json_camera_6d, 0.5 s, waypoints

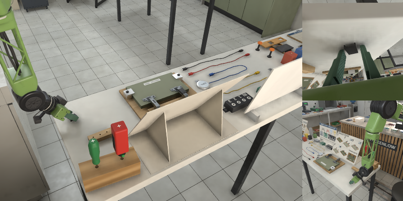R -327 67 1073, 37 36 86, -72 -47 51, 36. Base. Camera 776, 3 -75 -66
{"arm": {"position": [-0.327, 0.067, 1.073], "rotation": [-0.587, 0.806, -0.080, -0.718, -0.472, 0.512], "gripper": 0.036}, "base": [0.000, 0.000, 0.000]}

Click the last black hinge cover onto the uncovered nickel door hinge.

{"arm": {"position": [-0.327, 0.067, 1.074], "rotation": [-0.582, 0.809, -0.083, -0.724, -0.469, 0.506], "gripper": 0.013}, "base": [0.000, 0.000, 0.000]}
